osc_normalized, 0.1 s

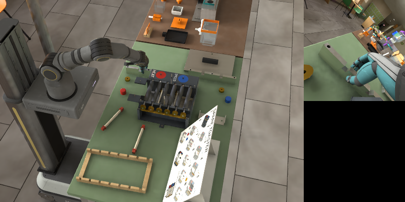R 367 348 43, 0 0 -100, -4 100 0, 22, tips 12 22 104, 18 56 105, 3 57 105. Base. Camera 823 -992 1458, -19 61 -77, 96 26 -3

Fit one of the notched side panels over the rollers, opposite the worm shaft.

[0.002, 0.000, -0.002, 0.000, 0.000, 0.000, 0.37, 0.000, 0.000, 0.000, 0.000, 0.000, 0.000, 0.000, 0.000, 0.000, 0.000, 0.000, 0.000]
